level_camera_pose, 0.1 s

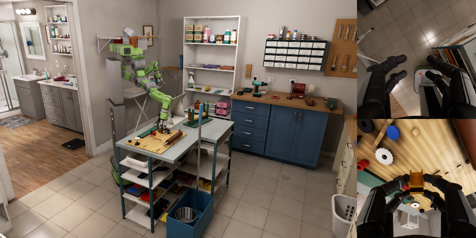R -151 803 1901, -24 97 -8, 32 0 -95, 23, tips 19 -19 146, 18 20 146, -18 20 146, -18 -19 146. L -222 630 2881, 23 97 12, 47 0 -88, 38, tips 18 27 147, 18 -27 147, -18 -28 147, -18 27 147. Base. Camera 896, 0 35 94, 100 -1 0
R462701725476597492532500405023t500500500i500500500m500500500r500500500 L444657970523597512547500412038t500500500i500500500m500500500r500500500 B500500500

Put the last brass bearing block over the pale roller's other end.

R462700725476597492532500405008t500520491i500470485m500472487r500528487 L444657970523597513547500412038i500501500 B508498504
